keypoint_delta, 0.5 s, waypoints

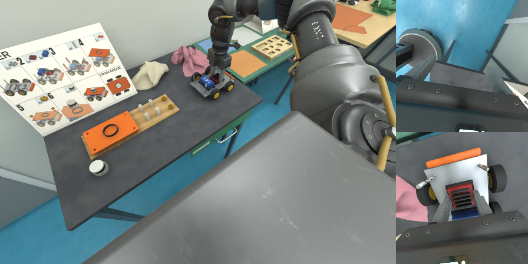R 94 492 643, 0 100 0, 61 0 -80, 49. L -558 362 21, 0 100 0, -65 0 76, 110. Base. Head -36 58. Camera 1324, 0 84 54, 100 0 0

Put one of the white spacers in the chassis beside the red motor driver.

R500493500492499511508499490 L500500500 B500500500
